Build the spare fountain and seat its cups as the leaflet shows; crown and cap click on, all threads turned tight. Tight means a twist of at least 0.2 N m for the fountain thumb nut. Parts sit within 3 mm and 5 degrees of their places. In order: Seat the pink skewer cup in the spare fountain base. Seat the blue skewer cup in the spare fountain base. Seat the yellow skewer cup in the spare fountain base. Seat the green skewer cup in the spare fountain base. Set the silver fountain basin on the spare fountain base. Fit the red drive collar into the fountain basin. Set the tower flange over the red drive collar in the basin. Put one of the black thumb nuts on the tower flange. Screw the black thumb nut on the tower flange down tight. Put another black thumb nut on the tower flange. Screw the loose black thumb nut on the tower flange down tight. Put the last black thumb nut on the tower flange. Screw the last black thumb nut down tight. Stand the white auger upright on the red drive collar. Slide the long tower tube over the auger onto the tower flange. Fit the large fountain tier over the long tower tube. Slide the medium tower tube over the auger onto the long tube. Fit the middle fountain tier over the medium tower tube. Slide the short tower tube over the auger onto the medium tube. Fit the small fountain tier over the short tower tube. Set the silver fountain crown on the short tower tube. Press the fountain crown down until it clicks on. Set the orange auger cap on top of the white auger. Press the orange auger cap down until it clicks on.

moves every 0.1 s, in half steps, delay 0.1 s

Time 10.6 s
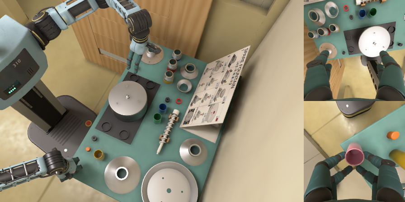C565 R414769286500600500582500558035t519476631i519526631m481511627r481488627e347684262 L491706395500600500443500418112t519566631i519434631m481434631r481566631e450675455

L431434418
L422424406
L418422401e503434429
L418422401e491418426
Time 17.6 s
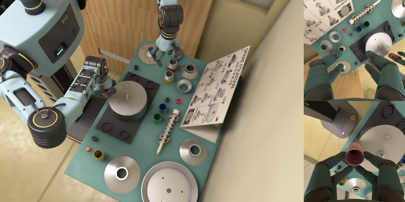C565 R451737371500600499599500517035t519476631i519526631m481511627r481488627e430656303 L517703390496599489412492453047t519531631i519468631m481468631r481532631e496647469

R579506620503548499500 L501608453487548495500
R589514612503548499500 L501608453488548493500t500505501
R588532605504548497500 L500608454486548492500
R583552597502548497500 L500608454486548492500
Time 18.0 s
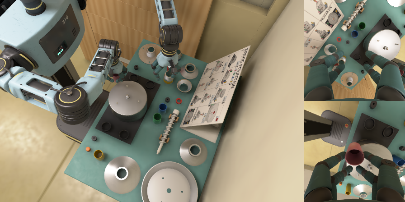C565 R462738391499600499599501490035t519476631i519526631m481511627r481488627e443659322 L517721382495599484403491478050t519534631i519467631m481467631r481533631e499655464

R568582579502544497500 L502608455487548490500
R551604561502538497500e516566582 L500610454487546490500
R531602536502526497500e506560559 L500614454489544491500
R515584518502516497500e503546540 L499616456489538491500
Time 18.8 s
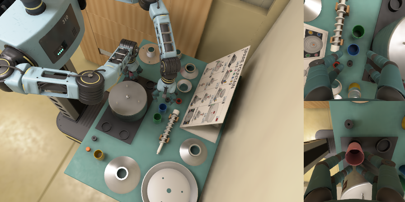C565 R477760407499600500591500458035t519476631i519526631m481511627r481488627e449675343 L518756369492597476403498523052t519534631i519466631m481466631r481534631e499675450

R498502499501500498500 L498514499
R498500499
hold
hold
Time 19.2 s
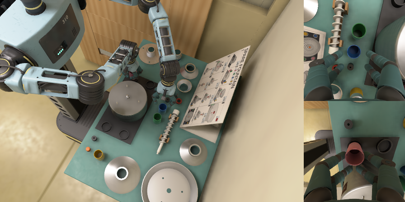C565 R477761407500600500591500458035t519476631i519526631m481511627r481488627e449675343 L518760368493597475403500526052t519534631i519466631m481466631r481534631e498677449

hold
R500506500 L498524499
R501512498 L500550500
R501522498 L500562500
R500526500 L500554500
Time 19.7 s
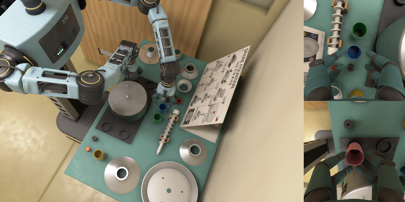C565 R477762407500600500591500458035t519476631i519526631m481511627r481488627e449676344 L518763368493597475403500526052t519534631i519466631m481466631r481534631e498679448

R497526501 L498532499
R497520501 L496516500
R497512498e497518501
hold
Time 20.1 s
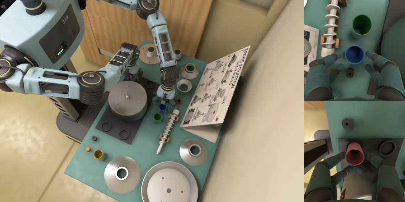C565 R477766407500600500591500458035t519476631i519526631m481511627r481488627e448679345 L519770368493597475403500526052t519534631i519466631m481466631r481534631e497683446

hold
R498500499
hold
hold
Rt500507498i500488497 Lt500494500i500506500m500506500r500494500
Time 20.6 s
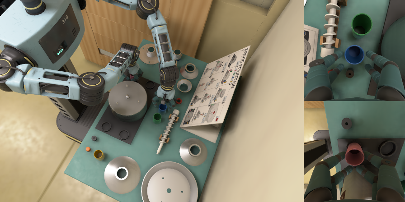C565 R477767407500600500591500458035t519476631i519526631m481511627r481488627e448680344 L519770368493597475403500525052t519534631i519466631m481466631r481534631e497683446

Rt500502499i500496499 Lt500488500i500512500m500512500r500488500
Rt500499500i500501500m500501500r500499500 Lt500488500
Rt500497500i500503500m500503500r500497500 Lt500489500i500512500m500512500r500488500
Rt500495500i500505500m500506500r500494500 Lt500498499i500503499m500502499r500498499
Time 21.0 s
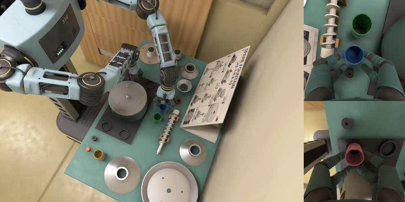C565 R477767407500600500591500458037t519474631i519527631m481511627r481488627e448680344 L519770368493597475403500525035t519525631i519473631m481476631r481524631e497683446

Rt500491500i500510500m500517503r500484503 Lt500496498i500509497m500505498r500495498
Rt500494500i500506500m500517503r500484503 Lt500493497i500514496m500507497r500493497
Rt500497500i500502500m500515503r500486503 Li500513496
Rr500491502 Lt500490497i500515496m500508498r500492498
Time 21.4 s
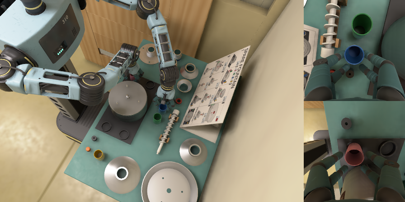C565 R477767407500600500591500458052t519466631i519534631m481526630r481474630e448680344 L519771368493597475403500525034t519525631i519474631m481482629r481517629e497683446

Rm500505501 Lt500490498m500505499
hold
Rr500498500
hold
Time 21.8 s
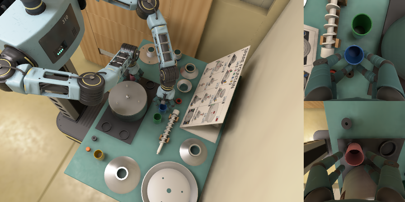C565 R477767407500600500591500458051t519466631i519533631m481532631r481468631e448680344 L519770368493597475403500525034t519524631i519474631m481488628r481512628e497683446

Rm500501500
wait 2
R497474498 L498472499
R497446498 L498442499
R496406491 L498402499501496498500e514442519
R495382481 L496376500500492500500e515430527
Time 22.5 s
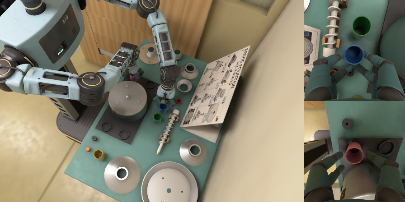C565 R477764407500600500591500458051t519466631i519533631m481533631r481467631e448678343 L519767368493597475403500525033t519524631i519474631m481489627r481511627e497681447

R495368460 L496360500500490500500e513424526
R492370441 L496360500500490500500
R491382414 L496382500502492501500
R489396397e465438403 L496410500
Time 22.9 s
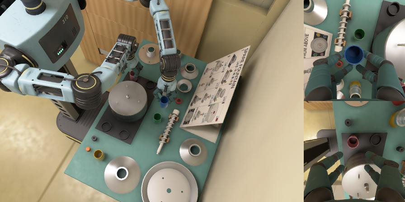C565 R477744402500600500591500458051t519466631i519533631m481533631r481467631e448667335 L519746368495596474402501521033t519524631i519474631m481489627r481511627e500669452

R487414380e453446396 L496446500
R486430370
R485446363
R484456358
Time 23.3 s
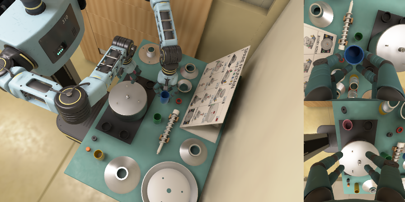C565 R475728382501600501591500458051t519466631i519533631m481533631r481467631e438657313 L519735368495597475402500519033t519524631i519474631m481489627r481511627e500664454

R484466353
R484476353e410488411
R484484353
R485488359
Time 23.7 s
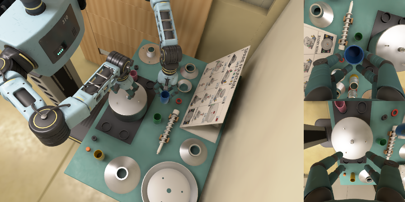C565 R473723361501600501591500458051t519467631i519533631m481533631r481467631e427656300 L519735368495597475402500519033t519524631i519474631m481489627r481511627e500664454

R488494383
R489496413
R492498449497500501500
R495500476
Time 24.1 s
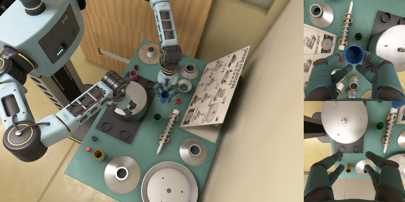C565 R471722341500600501591500458051t519467631i519533631m481533631r481467631e414656291 L518735368495597475402500519033t519524631i519474631m481489627r481511627e500664454

R498500492
hold
hold
hold
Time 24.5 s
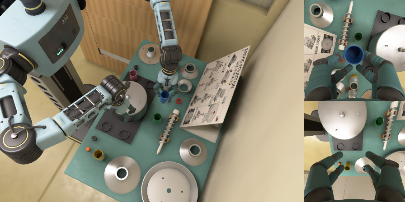C565 R471722338500600500591500458051t519467631i519533631m481533631r481467631e412656290 L519735368495597475402500519033t519524631i519474631m481489627r481511627e500664454

hold
hold
R498498503 L499498502
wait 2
R499500502
hold
L499500502
hold
B500496500
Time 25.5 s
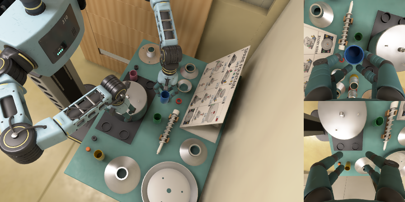C565 R471722338500600500591500458051t519467631i519533631m481533631r481467631e412656290 L519735368495597475402500519033t519524631i519474631m481489627r481511627e500664454

B500485500
B499470501
B498457501
B498451500
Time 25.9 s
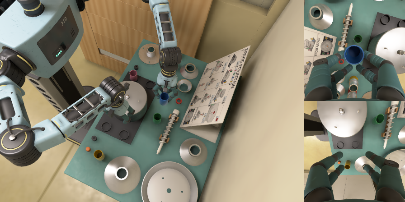C565 R469721334500600499591500458051t519467631i519533631m481533631r481467631e410656284 L517735365495596474402500519033t519524631i519474631m481489627r481511627e497664448

B499452500
B499459501
B499472501
hold
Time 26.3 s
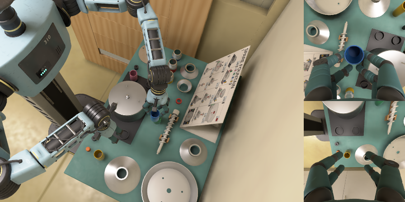C565 R459722314500600500591500458051t519467631i519533631m481533631r481467631e401656267 L506735344496597475402500519033t519524631i519474631m481489627r481511627e488664431

hold
hold
hold
hold
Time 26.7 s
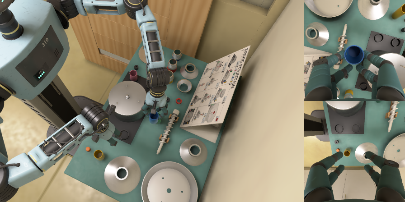C565 R459722314500600499591500458051t519467631i519533631m481533631r481467631e400656265 L506735344495597474402500518033t519524631i519474631m481489627r481511627e487664429

hold
hold
hold
hold
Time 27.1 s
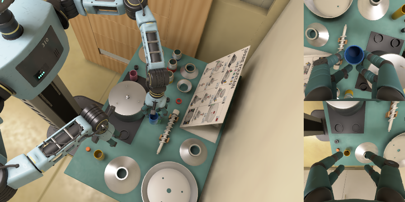C565 R458722312500600500591500458051t519467631i519533631m481533631r481467631e400656264 L506735343495597475402500518033t519524631i519474631m481489627r481511627e487664429

hold
hold
L497498501
hold
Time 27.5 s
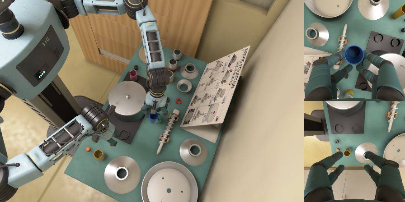C565 R458722313500600500591500458051t519467631i519533631m481533631r481467631e400656264 L506735343495597475402500518033t519524631i519474631m481489627r481511627e487664429

R497500501t500499500i500501500m500501500r500499500
R490512497500498500500
R484526491500494500500 L495500502
R473546483500488500500 L474500501500504500500
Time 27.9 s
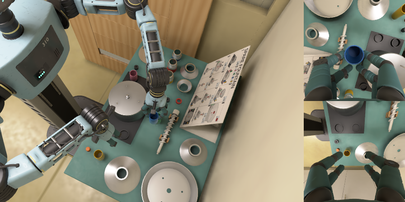C565 R458723312500600500591500459052t519466631i519534631m481533631r481466631e400656264 L506735343495597475402500518033t519524631i519474631m481489627r481511627e487664429

R467560477500484500500 L448500503500508500500
R460570473500480500500 L413502504500516500500
R457574474500478500500 L384506506500524500500
R457576474500476500500 L368512506500530500500
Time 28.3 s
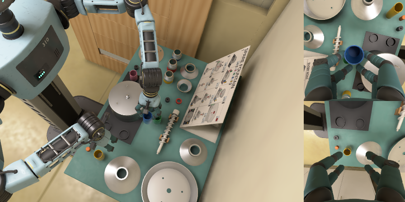C565 R453733308500600500595500467052t519466631i519534631m481533631r481466631e395660262 L497735343494597475403500524033t519524631i519474631m481489627r481511627e487663430

R459576475500476500500 L363520508500534500500
R462576474500476500500e472522489 L363528508499534502500e500504488
R462576474500478500500 L365538507499534502500
R465578476500478500500 L370552507501534503500
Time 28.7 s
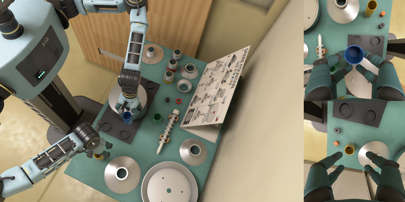C565 R446745304500600500598500480052t519466631i519534631m481533631r481466631e390666259 L475739344490597476409501541033t519524631i519474631m481489627r481511627e487663431

R468578480500480500500 L377564507501534503500
R477566487 L390582507501534503500
R486550492498492499500 L408594505499530502500
R495530497 L437588506500522500500
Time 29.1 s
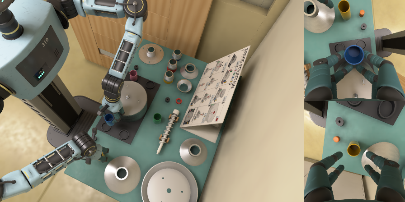C565 R442758300500600500600501490052t519466631i519534631m481533631r481466631e387670259 L456750345485597479418500558033t519524631i519474631m481489627r481511627e486667425

R497518501 L465572505500514500500
L486546504
L495528504
R499500502
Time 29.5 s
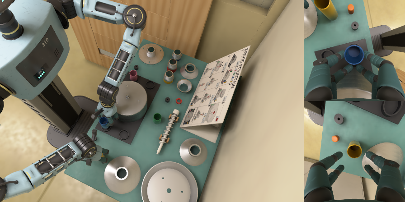C565 R441761300500600500600500492052t519466631i519534631m481533631r481466631e387672259 L450762345484597481423500564033t519524631i519474631m481489627r481511627e485675420

L499506502
hold
L499500502
hold
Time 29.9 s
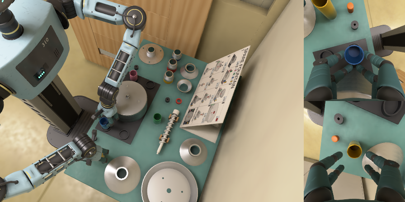C565 R441761300500600500600500491052t519466631i519534631m481533631r481466631e387672259 L449763345483597480423500564033t519524631i519474631m481489627r481511627e485676420

hold
R499518502 L497506501498500499500
R500536500503500499500 L497514501
R500544500 L497524501
R497538501 L497530501498500499500
R497524501 L497528501
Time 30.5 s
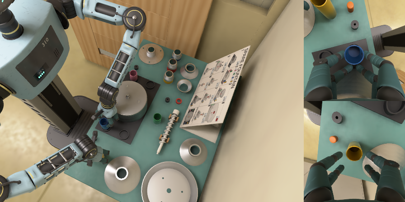C565 R442765300500600501600500492052t519466631i519534631m481533631r481466631e388674259 L449765345484597480423500564033t519524631i519474631m481489627r481511627e485677419

L499522502
L501514503
hold
L499502502
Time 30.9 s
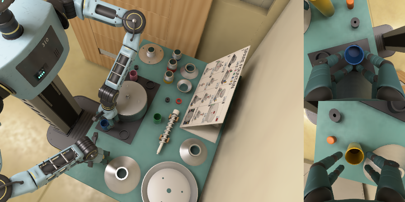C565 R441769300500600501600500492052t519466631i519534631m481533631r481466631e388675260 L449769345484597479423501564033t519524631i519474631m481489627r481511627e484679419

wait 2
Rt500512500i500488500m500488500r500512500 Lt500495499i500508498
Lt500499500i500499500
Rt500512500i500488500m500488500r500512500 Lt500502500i500498500m500498500r500502500
Rt500501499i500497499m500497499r500503499 Lt500504500i500496500m500495500r500505500
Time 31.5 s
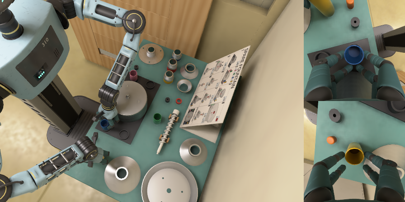C565 R441769300500600501600500491038t519474631i519527631m481527631r481473631e388675260 L449769345484596479423501564035t519524631i519474631m481489627r481511627e484679419

Rt500503499i500492498m500495499r500505499 Lt500510500i500491500m500484502r500516502
Rt500507498i500487496m500492497r500508497 Lt500510500i500491500m500483503r500517503
Rt500509498i500487496m500490497r500510497 Lt500505500i500496500m500485503r500515503
Rt500511498i500485496m500491497r500509497 Li500501500m500490502r500510502
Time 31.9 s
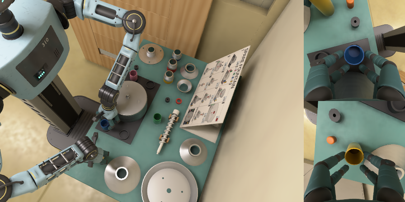C565 R441769300500600501600500491035t519475631i519525631m481520630r481480630e388675260 L449769345484597479423501564050t519533631i519467631m481477629r481522629e484680419

Li500502500
Lt500499500
Lr500502500
Lm500499500
hold
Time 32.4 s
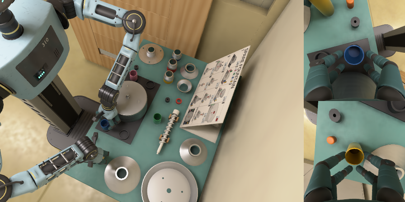C565 R441769300500600501600500491034t519476631i519525631m481511627r481489627e388675260 L449769345484597479423501564051t519533631i519467631m481468631r481533631e484680419

hold
L498476503
L501448503t500501500i500499500m500498500r500501500
L508414502501498498500e510448515
R501496503 L521392503504496497500e512430520
R502478505 L550390510508492498500
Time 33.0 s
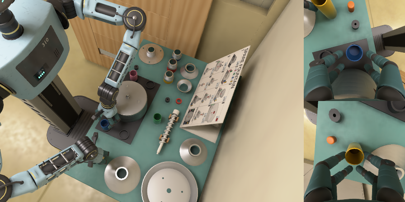C565 R441769300500600501600500491034t519476631i519525631m481511627r481489627e388675260 L450763345484597479423501564051t519534631i519466631m481467631r481533631e485676420

R507458508500498500500 L577402514511490497500
R525440525500494500500e522476506 L603426517512488495500
R547434547498490499500e550476517 L620450519513486493500
R567442565500488500500e577480530 L631470521513486493500
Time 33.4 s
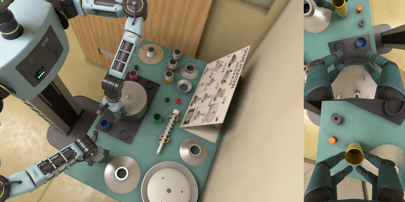C565 R443763301500600501600500493034t519476631i519525631m481511627r481489627e389673259 L460746347487598483420500560052t519534631i519466631m481466631r481533631e486665425

R579454576500486500500e591490542 L636484524514486492500
R585468582500484500500e599498553 L636496524514486492500
R587476586500484500500e598504562 L636504524512486491500
R584496584500486500500e594512569 L632518522512486491500
